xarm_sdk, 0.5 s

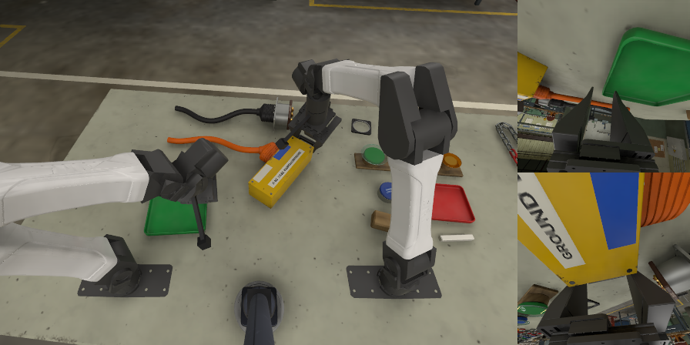R 444 -136 26, 22 -12 -97, 62 78 4, 63. L 255 138 41, 61 -2 -79, -3 100 -5, 34. Camera -88 0 635, 58 0 -82, 1 -100 0
right.set_servo_cartesian([444.2, -135.9, 26.0, 177.4, 14.0, 141.0])
right.set_gripper_position(717)
left.set_servo_cartesian([255.0, 138.3, 40.6, -176.5, 37.3, -176.0])
left.set_gripper_position(388)

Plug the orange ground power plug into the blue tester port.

right.set_servo_cartesian([465.9, -162.4, 26.9, 178.9, 14.4, 152.5])
right.set_gripper_position(603)
left.set_servo_cartesian([255.7, 138.3, 39.1, -176.6, 37.6, -176.7])
